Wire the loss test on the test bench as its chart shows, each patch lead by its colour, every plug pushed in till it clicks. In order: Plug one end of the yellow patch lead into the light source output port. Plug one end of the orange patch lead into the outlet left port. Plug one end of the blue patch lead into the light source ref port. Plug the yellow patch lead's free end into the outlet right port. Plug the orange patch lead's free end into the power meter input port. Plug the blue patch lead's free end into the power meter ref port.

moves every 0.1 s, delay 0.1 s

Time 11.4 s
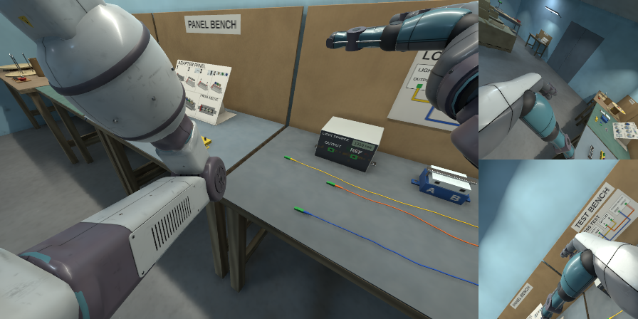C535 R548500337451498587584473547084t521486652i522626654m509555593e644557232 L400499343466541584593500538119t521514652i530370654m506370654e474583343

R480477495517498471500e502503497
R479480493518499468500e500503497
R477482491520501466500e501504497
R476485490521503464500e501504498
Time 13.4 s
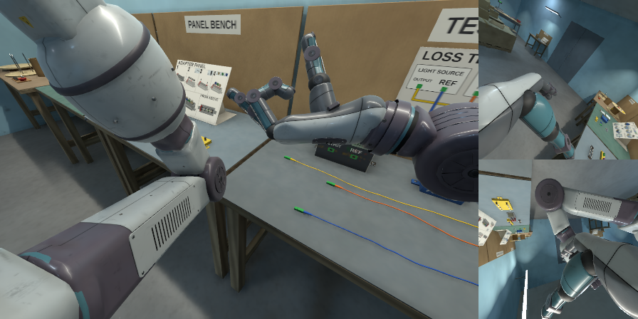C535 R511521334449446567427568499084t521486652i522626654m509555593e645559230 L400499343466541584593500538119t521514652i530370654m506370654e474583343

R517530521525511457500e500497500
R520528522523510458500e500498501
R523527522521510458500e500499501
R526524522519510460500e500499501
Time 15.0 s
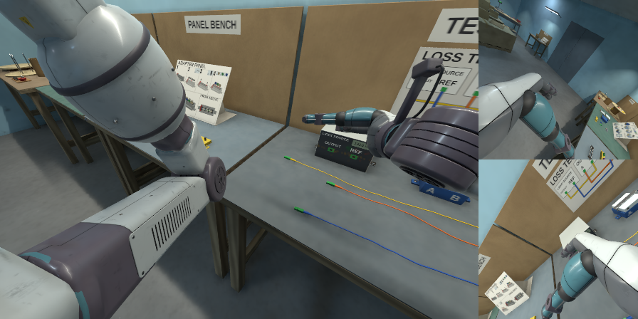C535 R554550360442528576581522554084t521486652i522626654m509555593e645558230 L400499343466541584593500538119t521514652i530370654m506370654e474583343

R508500502501503493500e500500501
R505500501
hold
R500500500500500499500
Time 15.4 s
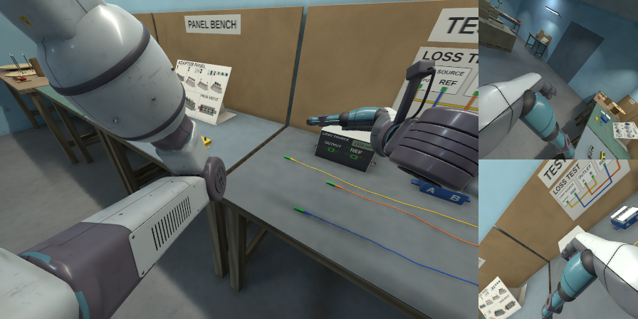C535 R557550361446530578584517552084t521486652i522626654m509555593e645558230 L400499343466541584593500538119t521514652i530370654m506370654e474583343

hold
R500500500500500500500
R500501501t500501500i500498500
R500506505499499499500t500504501i500495500
R500513510498497497500t500507501i500493500
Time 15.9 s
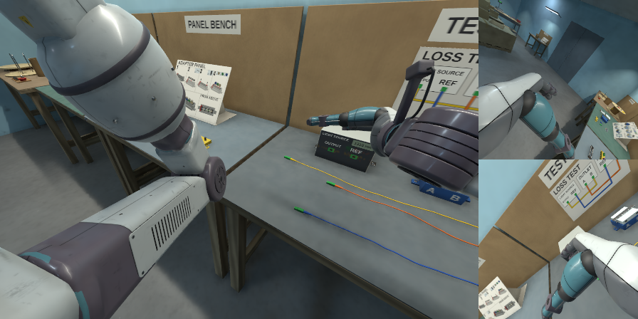C535 R557550361446531578584516552081t522487652i522621655m509555593e645558231 L400499343466541584593500538119t521514652i530370654m506370654e474583343

R501521517497495495500t500510501i500494499
R502528523496494493500t500511500i500494498
R503533527495493491500t500511500i500494499
R502536530495492491500t500510500i500492500e494498513
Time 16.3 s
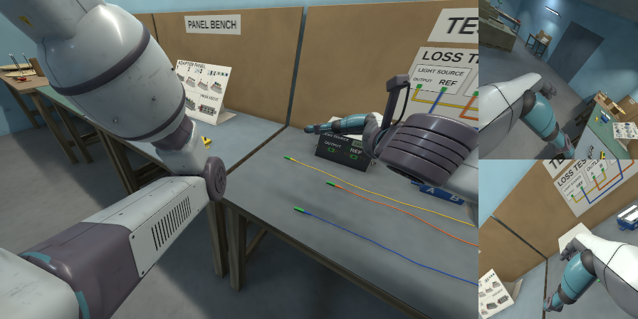C535 R557559368443538573581512557065t522498653i522613655m509555593e644559233 L400499343466541584593500538119t521514652i530370654m506370654e474583343

R501537531495492491500t500510500i500491496e493496516
R502537530495492490500t500509497i500490490
R502537530494492490500t501510490i502491485
R502536530494492490500t502511483i503491485
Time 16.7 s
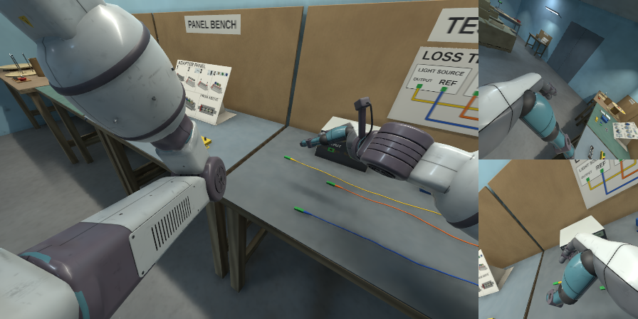C535 R557578382441554561574505567043t522513651i522598647m509555593e639558242 L400499343466541584593500538119t521514652i530370654m506370654e474583343

R500537530495492491500t501508486i502491491
R500538529495492491500t501507490i501491496
R498536524495493492500t500507496i501490500e486496522
R495532518496495493500t501509498i501495500e486496521
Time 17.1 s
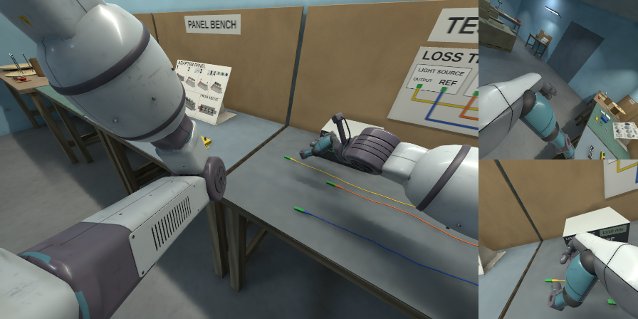C535 R557595394442566548565502576026t524525635i525586635m509555593e633557252 L400499343466541584593500538119t521514652i530370654m506370654e474583343

R494525512498497495500t500508499i500495500
R495517506499498497500t500506500i500497500
R497509502499499498500t500501500
Rt500501500
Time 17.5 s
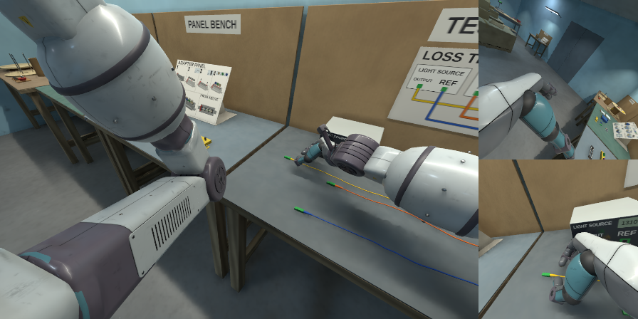C535 R555604398444571543562501579014t524533633i526581635m509554593e630557256 L400499343466541584593500538119t521514652i530370654m506370654e474583343

Rt500502500
Rt500500499i500499499
Rt501502499i501496499m500500499
Rt500502500i500499500m500500501
Rt500502500i500499500m500499500
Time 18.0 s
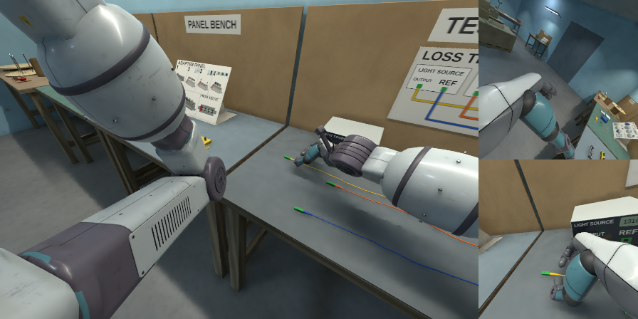C535 R555605398445572543562500579011t524535633i526578635m509554592e630557256 L400499343466541584593500538119t521514652i530370654m506370654e474583343

Ri500502500m500500501
R500500501i500499500
R497504507t500503500i500498500
R493509513t500501500i500499500m500500499
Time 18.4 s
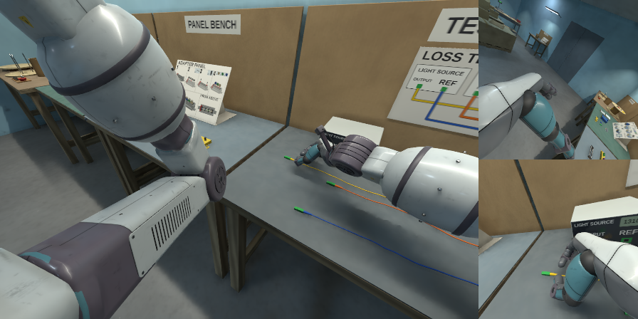C535 R555605399445572543562500579009t524537633i526578635m509554593e630557256 L400499343466541584593500538119t521514652i530370654m506370654e474583343

R491512515500499500500t501506498i501495498m500500497
R492512515t500502500i500499500m500500499
R495510509t500501500i500499500
R498509503t500504499i501496499m500500498
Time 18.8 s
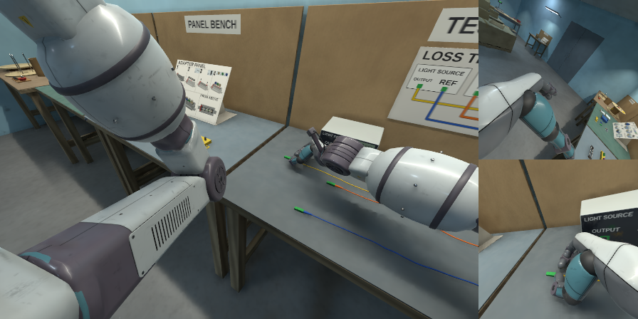C535 R551611405444572542561501580004t525541633i527575635m509554592e624561262 L400499343466541584593500538119t521514652i530370654m506370654e474583343

R500506501t500500501i500501501m500500501
R500502500
R500500500500500499500
hold
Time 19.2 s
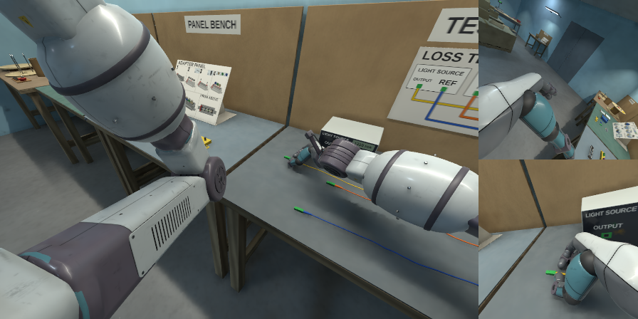C535 R551612405445572542561500579003t525541633i527575635m509554592e624562262 L400499343466541584593500538119t521514652i530370654m506370654e474583343

hold
R500501500
hold
R500501500
Rt499500500
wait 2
Rt499503500i500497500
R500500500t499505500i500495500
Ri500495500
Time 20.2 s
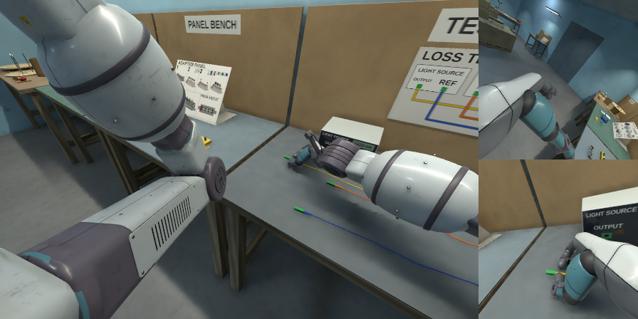C535 R551612405445572542561500579002t525542633i527574636m509554593e624562262 L400499343466541584593500538119t521514652i530370654m506370654e474583343

Rt500504500i501495500
Rt500503500i501495500
Rt500503500i501495500
Rt499504500
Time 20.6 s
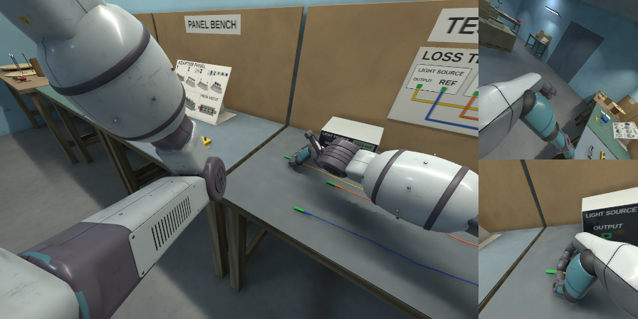C535 R551612405445572542561500579000t525547633i528569636m509554593e624562262 L400499343466541584593500538119t521514652i530370654m506370654e474583343

Rt500501499i500498499
Rt500503497i500496497m500500497
Rt501506496i501493495m500499496
Rt500504498i501495497m500500496
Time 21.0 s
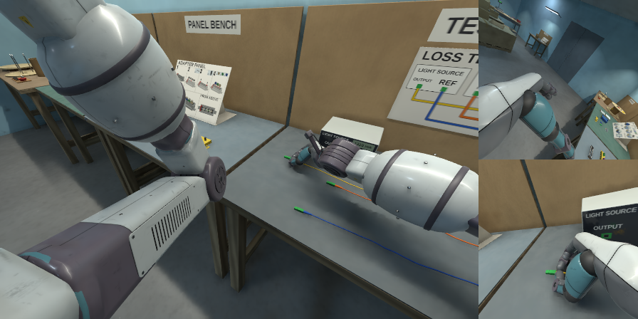C535 R551612405445572542561500579000t524547633i527568636m509554591e624562262 L400499343466541584593500538119t521514652i530370654m506370654e474583343

Rt500502499i501497498m500500496
Rm500500496
Rm500500496
R500499500m500500496
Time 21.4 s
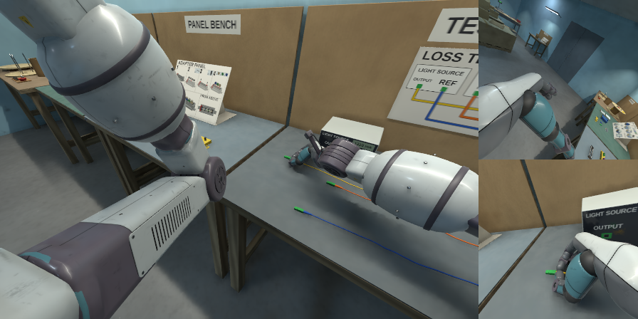C535 R551612405445572542561500579000t525546633i528567636m509554586e624562262 L400499343466541584593500538119t521514652i530370654m506370654e474583343

R500494500
R500488500500502500500
R501484498500506500500
R501482497500510500500
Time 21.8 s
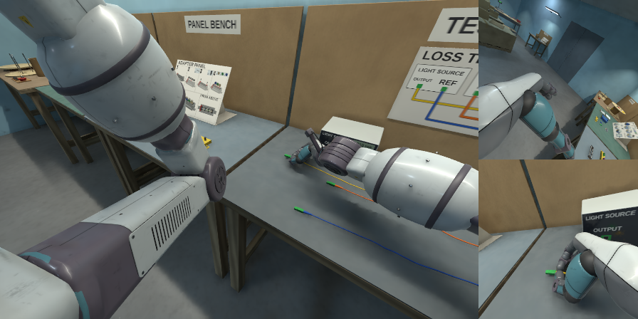C535 R551609405446572543563500578000t524546633i528567636m509554582e624560262 L400499343466541584593500538119t521514652i530370654m506370654e474583343

R502480495499514500500t500503498m500501499e498494504
R502481493499517500500t500504498m500501498e496493506
R504486491499518500500i500496497m500501498
R506493490499518500500t501505498i501495497m500501498
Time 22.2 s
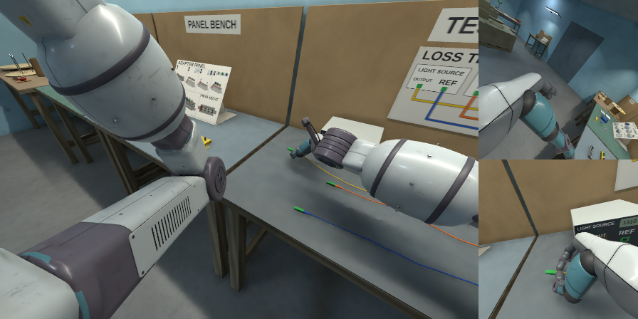C535 R553602403455572552576501565000t524546633i528568636m509555581e624559263 L400499343466541584593500538119t521514652i530370654m506370654e474583343

R507498489498519500500i501494497
R507499489498519499500t501506497i501494496m500500499
R506500489498518499500
R506500489499518499500t501507497i501493496m500500499
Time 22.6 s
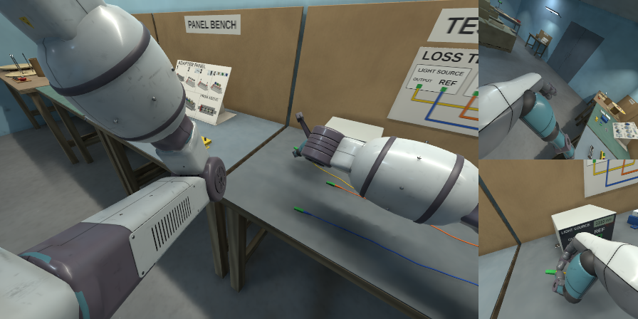C535 R557599398472573562592502539000t524546633i527568636m509556579e620560266 L400499343466541584593500538119t521514652i530370654m506370654e474583343

R507500489499519499500
R507500489498519500500
R507500489498519500500e488489514
R507500489498519499500e487481516
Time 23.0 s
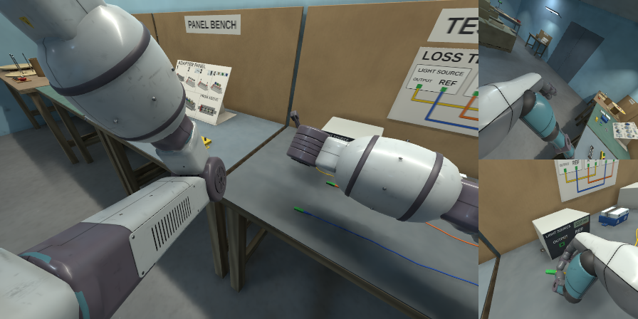C535 R560599394488574566599502516000t524547633i527568636m509556578e617561270 L400499343466541584593500538119t521514652i530370654m506370654e474583343

R506499490498519499500e486479516
R506500490498519500500e485479516
R507500489498519500500e485480515
R508500490498519499500e484482514
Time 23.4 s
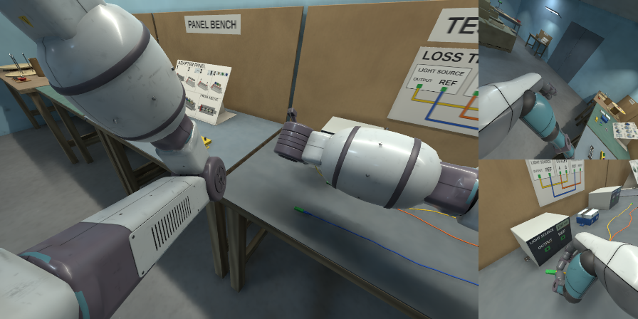C535 R565599388508575566599503485000t524547633i527568636m509556578e610550277 L400499343466541584593500538119t521514652i530370654m506370654e474583343

R507500490498519499500e483482514
R508499492497518500500e483482514
R511501497497517500500e483484513
R514502505498516500500e480484514
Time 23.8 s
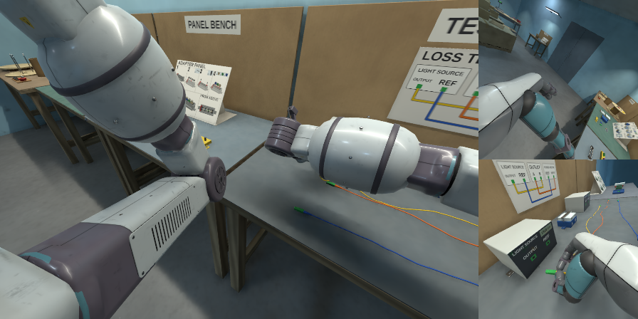C535 R569599384525576560591502459000t524547633i527568636m509556578e604543282 L400499343466541584593500538119t521514652i530370654m506370654e474583343

R517504515499513500500e479483514
R518503522499510500500e478486514
R516503520499507500500
R512501515500504500500
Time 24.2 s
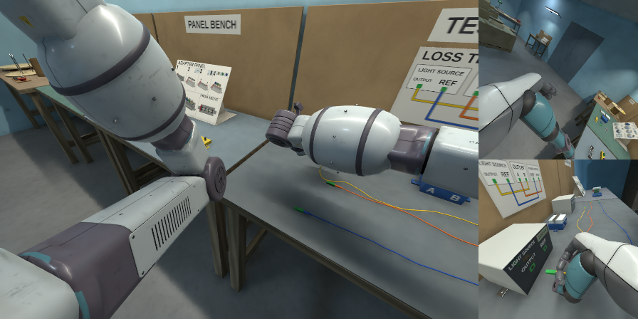C535 R577600391536577553582501443000t524547633i527568636m509556578e595538288 L400499343466541584593500538119t521514652i530370654m506370654e474582343

R506502507500502500500
R502500502t501506498i501494497
Rt501504499i501496498
Rt501503499m500500501
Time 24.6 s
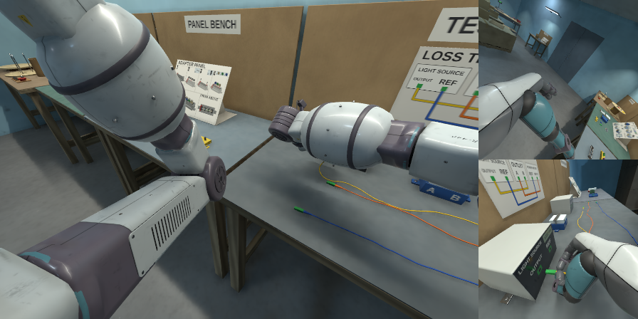C535 R579601394537577552581501441000t524547633i527568636m509556578e593539289 L400499343466541584593500538119t521514652i530370654m506370654e474582343

Rm500500502
hold
Rm500499502
hold
hold
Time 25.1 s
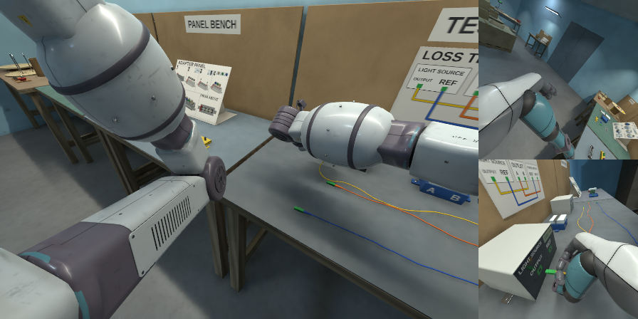C535 R579601394537577552581501441000t524547634i528568636m509555581e593539289 L400499343466541584593500538119t521514652i530370654m506370654e474583343

R501500503500502500500
R503499506499504501500
R503499508499505501500
R504499507500504500500
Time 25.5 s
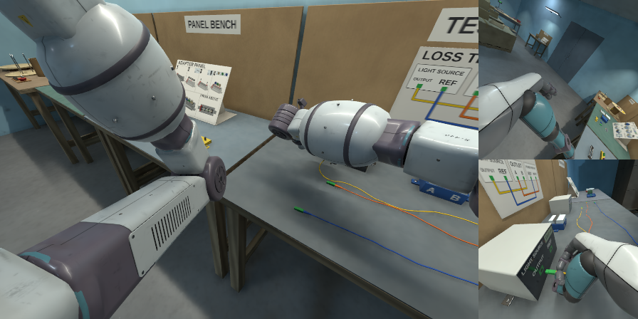C535 R580600396539578549578501437000t525547634i528568636m509555581e590540290 L400499343466541584593500538119t521514652i530370654m506370654e474583343

R503499505500502500500
R503499504500501500500
R503499504
R502500503
